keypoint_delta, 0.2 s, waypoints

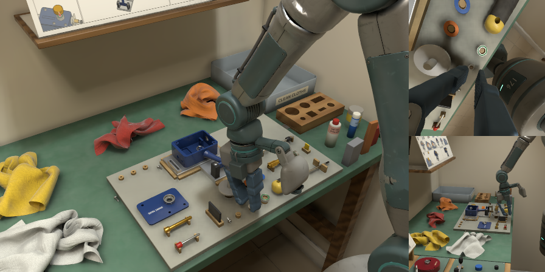R 116 646 596, 17 97 -15, 74 -22 -63, 19. Base. Camera 695, 0 60 80, 100 0 0

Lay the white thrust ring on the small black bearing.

R499512501 B500500500
